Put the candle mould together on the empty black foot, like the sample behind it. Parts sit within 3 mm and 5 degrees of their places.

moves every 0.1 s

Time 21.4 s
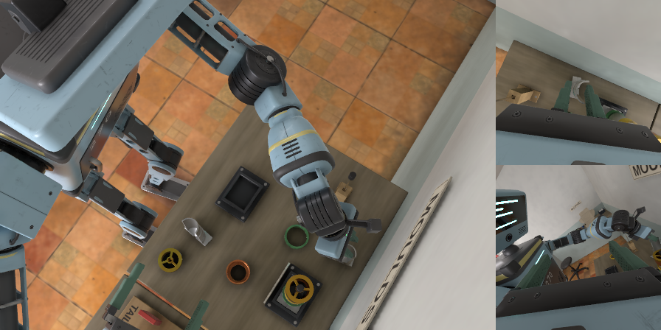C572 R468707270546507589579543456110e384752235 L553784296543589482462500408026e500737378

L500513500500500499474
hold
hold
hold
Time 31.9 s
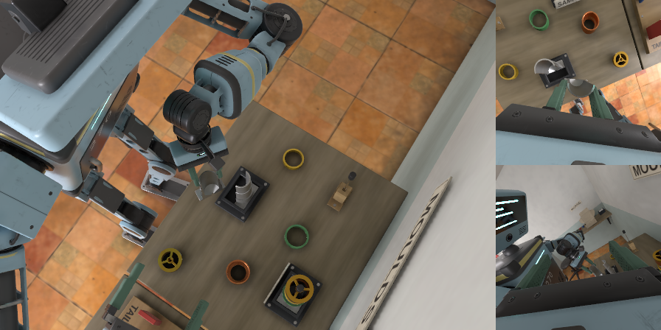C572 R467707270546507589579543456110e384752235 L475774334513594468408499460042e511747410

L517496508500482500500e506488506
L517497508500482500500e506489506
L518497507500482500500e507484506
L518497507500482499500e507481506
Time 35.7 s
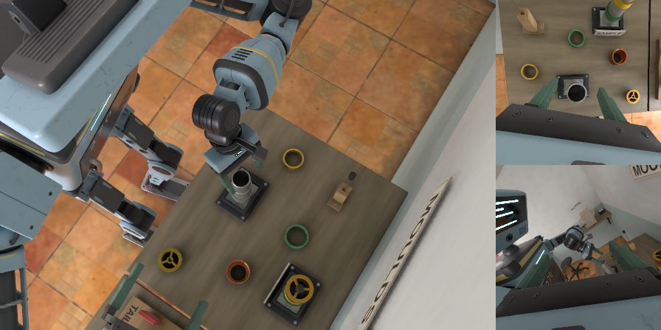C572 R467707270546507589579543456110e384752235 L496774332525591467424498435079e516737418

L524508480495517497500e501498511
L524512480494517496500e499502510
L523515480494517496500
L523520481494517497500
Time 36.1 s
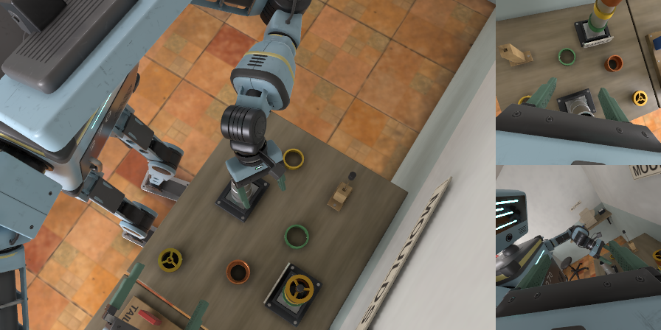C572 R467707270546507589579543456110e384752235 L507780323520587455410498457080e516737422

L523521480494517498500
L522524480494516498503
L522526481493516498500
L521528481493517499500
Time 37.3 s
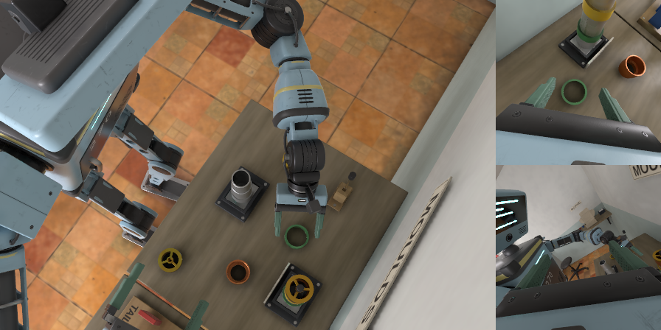C572 R467707270546507589579543456110e384752235 L525802307497577436400500504083e512747417

hold
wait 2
L501507500
L502514500500500500495
L501519500
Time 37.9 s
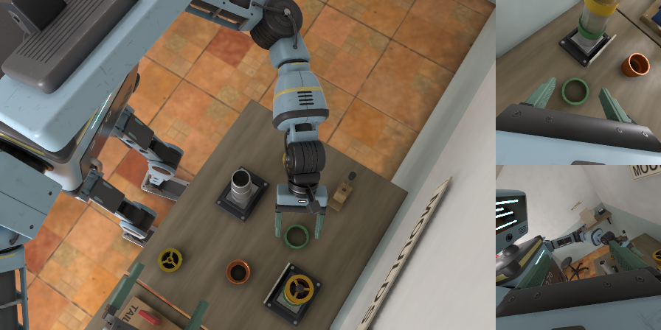C572 R467707270546507589579543456110e384752235 L526805307497577436400500504082e511749416

L501520499500501500493
L500518500
L500512500500500500460e498503498
L500506500499499500460e500500499
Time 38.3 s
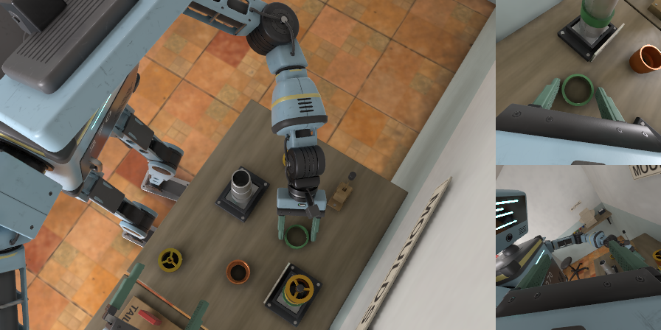C572 R468707270546507589579543456110e384752235 L526812307496577436400500505061e509752415

L500501500500500500460
L500500501500500500490
L500500500500500500490
L500500500500500500490
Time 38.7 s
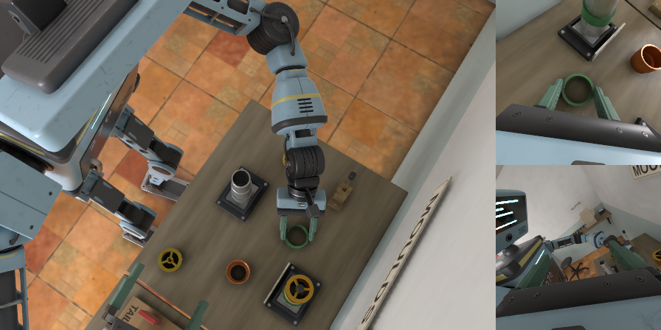C572 R468707270546507589579543456110e384752235 L526812307497576436400500505058e509751415

hold
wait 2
L500491500
L500480500
L498469502
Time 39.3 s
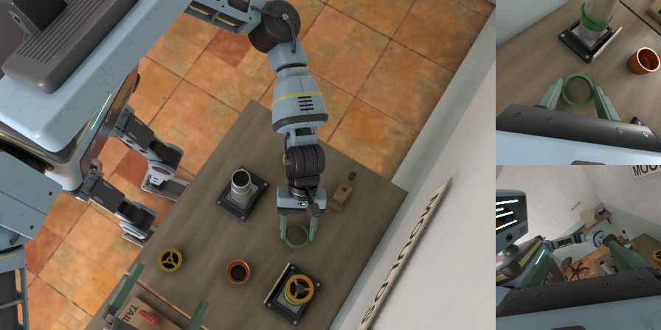C572 R468707270546507589579543456110e384752235 L526808307497576436400500505058e510750416

L495462505
L490459508
L486458512
L480461516
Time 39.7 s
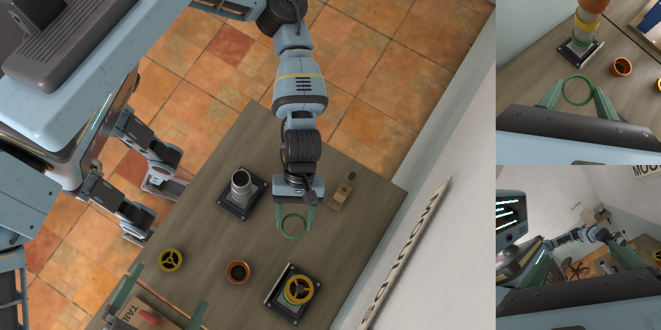C572 R468707270546507589579543456110e384752235 L522791310497576436400500505058e514742422

L476463519
L472467522
L470469524
L467475526501500501500e501487523
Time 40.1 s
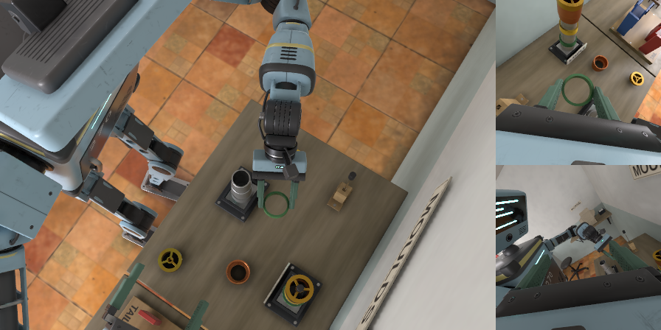C572 R468707270546507589579543456110e384752235 L510777320497576435400500505058e516736433

L465480528e500489523
L465486528e498494522
L467493526e497499520
L476502518
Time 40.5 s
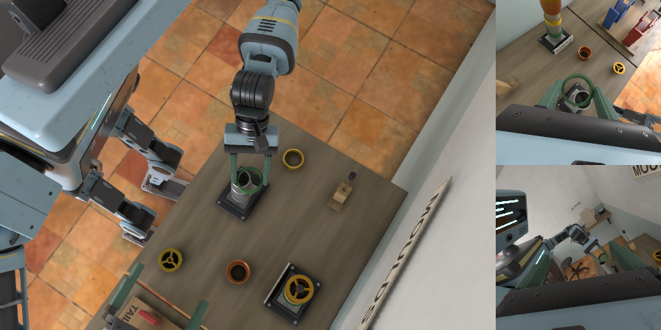C572 R467707270546507589579543456110e384752235 L495770332497577436400499504058e515733442

L488512509
L495512503
L499507501
L500503500
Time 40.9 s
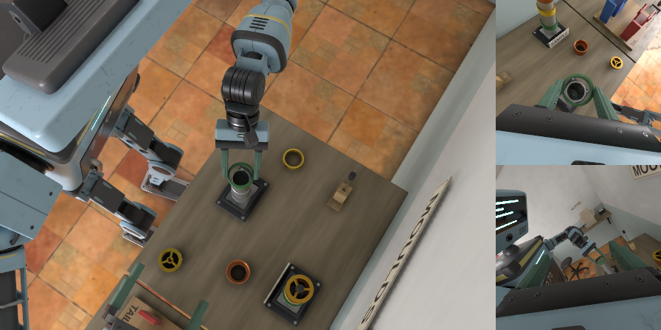C572 R468707270546507589579543456110e384752234 L492774334496577436400499504058e514735444

hold
L500501500
hold
hold
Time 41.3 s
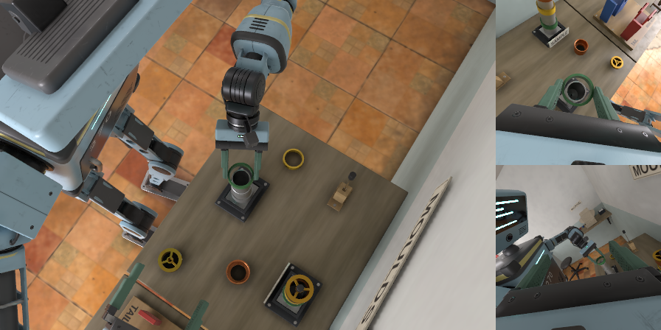C572 R468707270546507589579543456110e384752235 L492775334496577436400499505058e514736444

hold
L500505500
L500510500499500499500
L499512500
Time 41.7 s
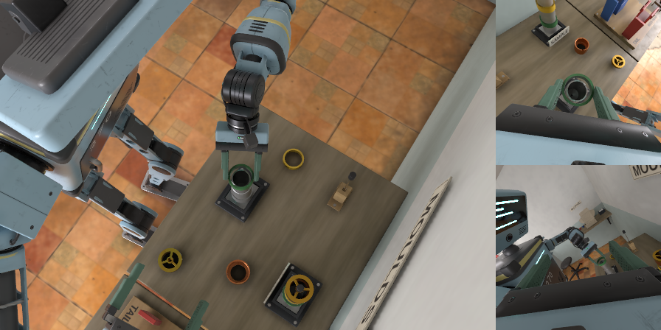C572 R468707270546507589579543456110e384752235 L492777334497576436400500505058e513737444

L499512501
L500518500
L500524500
L500524500
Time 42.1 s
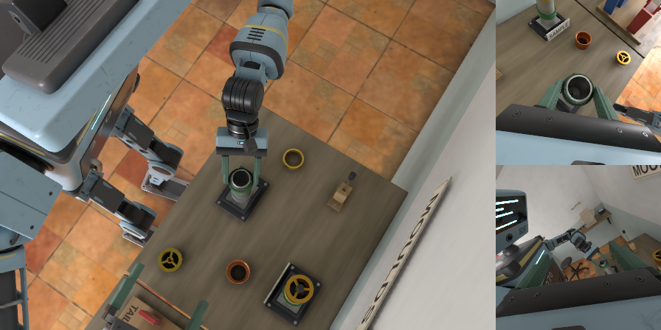C572 R468707270546507589579543456110e384752235 L492786334497576436400500505058e512742445

L500520500e497507500
L500519500
L499521501
L499522501
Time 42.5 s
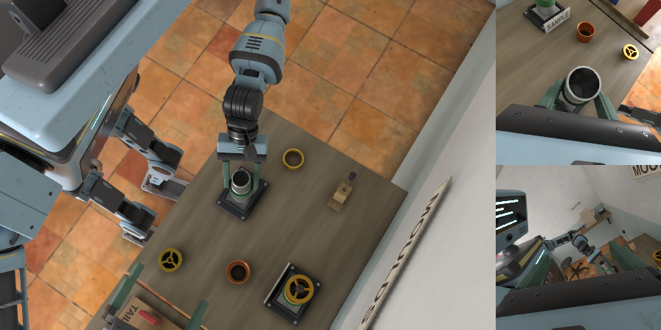C572 R468707270546507589579543456110e384752235 L492795334497576435400500505058e510746445

L500522500
L500518500
L500512500
hold
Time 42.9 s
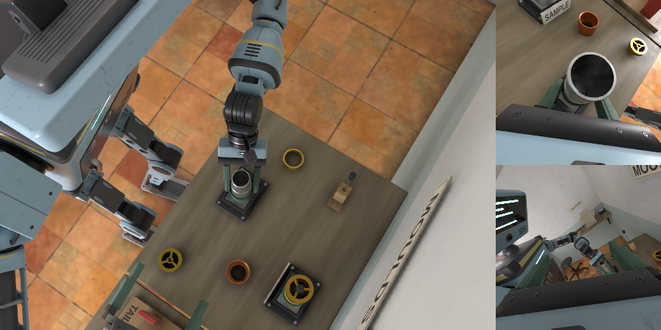C572 R468707270546507589579543456110e384752235 L492802334497576435400500505058e508750445

L500502501
hold
hold
L500502501501500500517
hold
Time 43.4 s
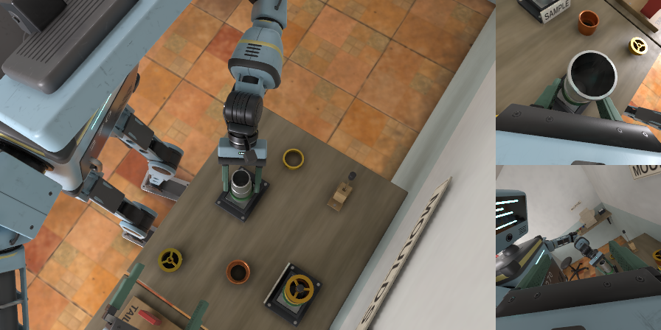C572 R468707270546507589579543456110e384752235 L492802335497576436400500505072e508750445

L500500500
hold
L500494500
L500486500
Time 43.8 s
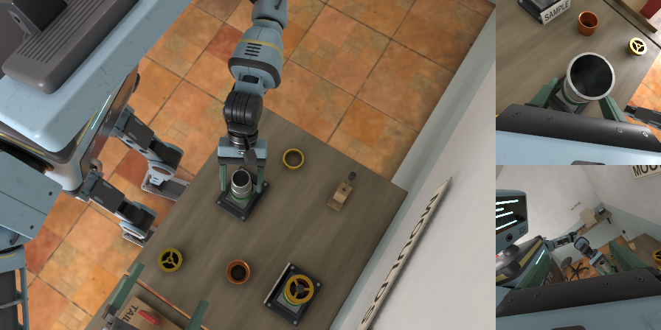C572 R468707270546507589579543456110e384752235 L492800335497577436400500505075e508750445

L500475500e507486499
L500465499e509480499
L501460500e509478499
L501458500e508478499
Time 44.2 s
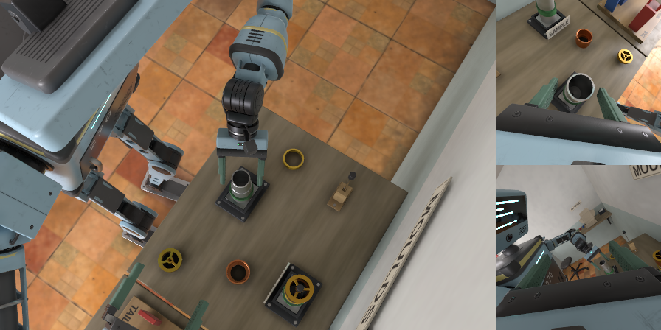C572 R467707270546507589579543456110e384752235 L492785335497576436400500504075e511742445

L504465508502497500503e506480504
L510474520505492500500e503480512
L515489530508488501500
L518501534509486501500
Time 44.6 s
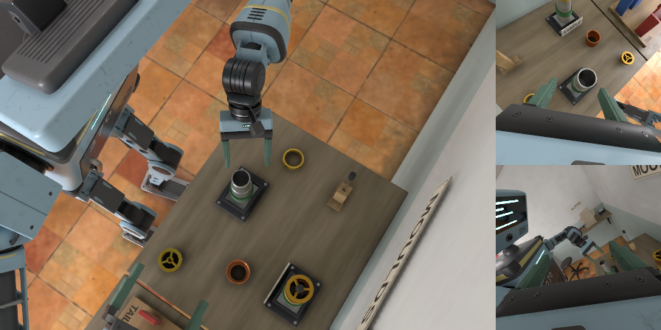C572 R467707270546507589579543456110e384752235 L497776344505582442400499491078e513734450

L521512532509485502500
L525520525509485502500
L529526519509485502500
L532530515509485503500
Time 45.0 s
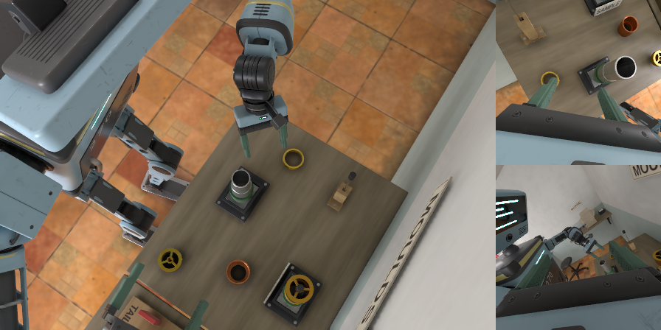C572 R467707270546507589579543456110e384752235 L508785354514589456405499468078e511734455

L533533511509486503500e501505494
L533534507508486503500e503506488
L529530504507488502500
L522524502506491502500
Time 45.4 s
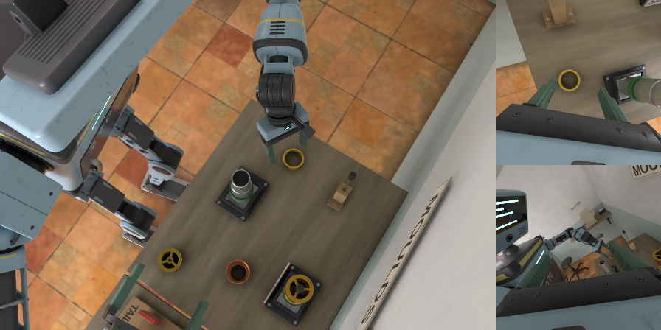C572 R468707270546507589579543456110e384752234 L522799357517594469413499451078e511738451

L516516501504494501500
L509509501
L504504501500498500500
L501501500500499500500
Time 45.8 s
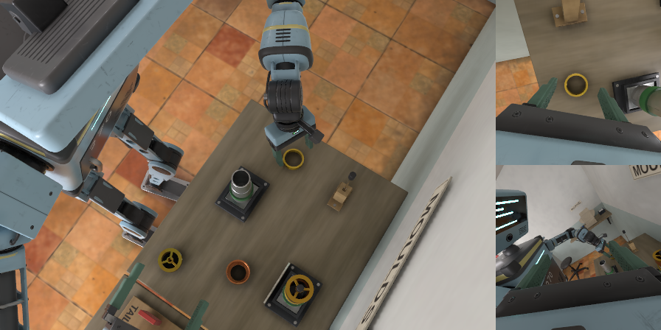C572 R467707270546507589579543456110e384752234 L525803358517595472416499446078e511739449

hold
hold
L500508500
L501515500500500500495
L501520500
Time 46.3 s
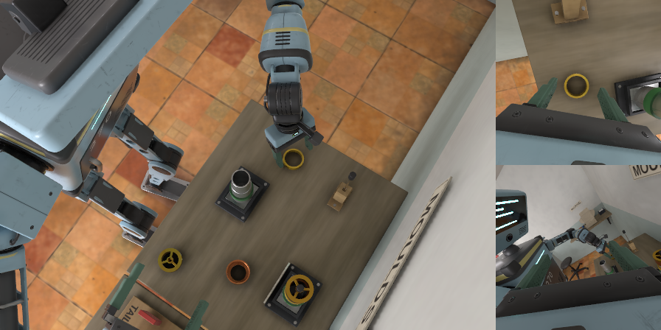C572 R467707270546507589579543456110e384752234 L526806357517595472416500447073e511741448

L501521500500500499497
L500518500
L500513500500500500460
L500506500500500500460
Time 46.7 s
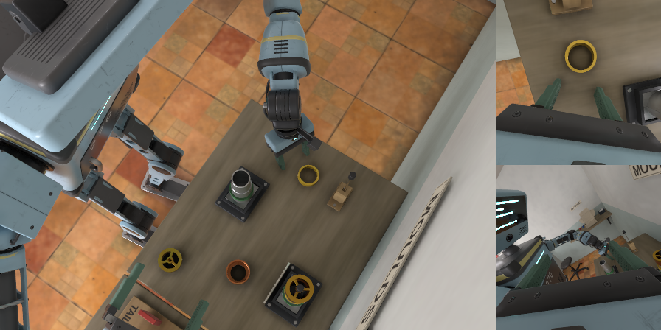C572 R467707270546507589579543456110e384752234 L526813357518595473416500446056e510745447

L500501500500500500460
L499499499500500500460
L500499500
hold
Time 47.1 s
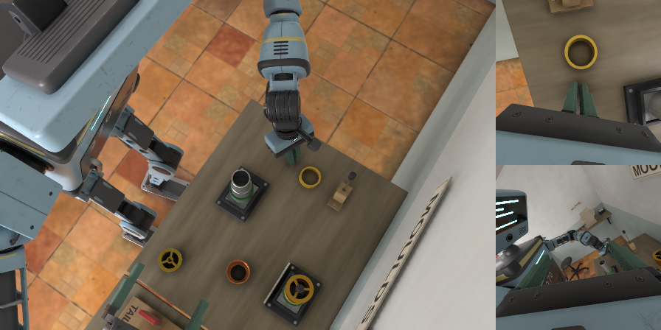C572 R467707270546507589579543456110e384752234 L526814357518595473416500446000e510745447

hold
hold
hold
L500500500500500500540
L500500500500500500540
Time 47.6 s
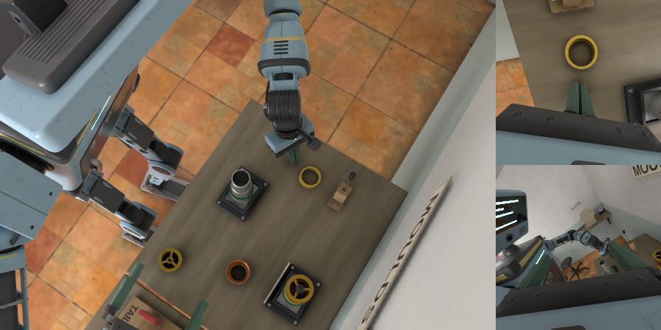C572 R468707270546507589579543456110e384752234 L526814357518595473416500446009e510745447

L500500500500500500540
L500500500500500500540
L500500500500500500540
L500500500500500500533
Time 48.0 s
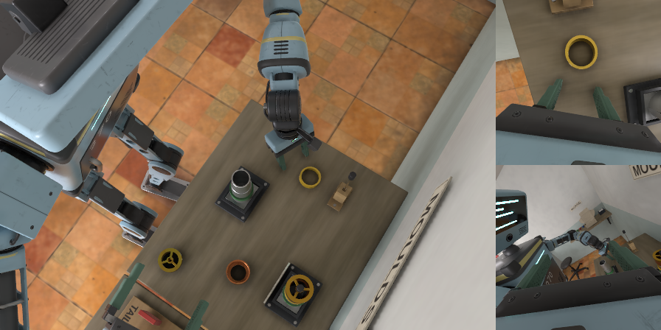C572 R468707270546507589579543456110e384752234 L526814357518595473416500446067e510745447

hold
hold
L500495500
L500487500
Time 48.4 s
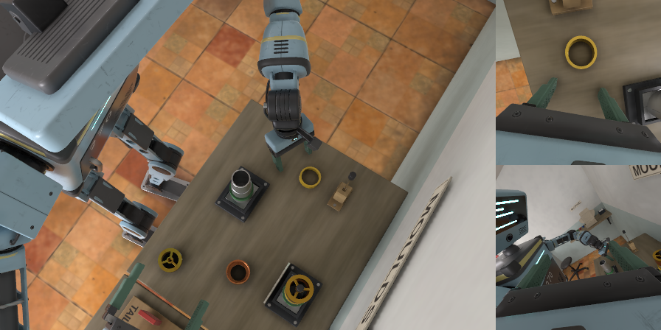C572 R468707270546507589579543456110e384752234 L526812357518595473416500447078e510744448

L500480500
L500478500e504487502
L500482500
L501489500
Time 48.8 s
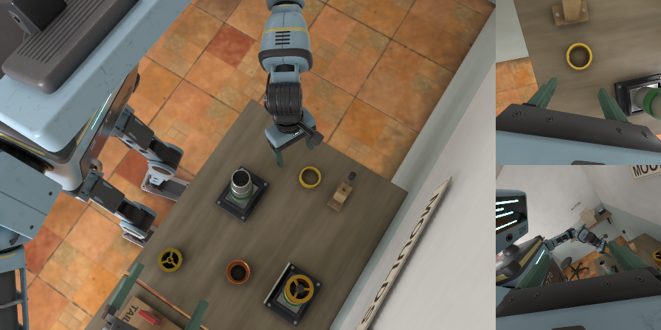C572 R467707270546507589579543456110e384752235 L526804357518595473416500446078e511740448

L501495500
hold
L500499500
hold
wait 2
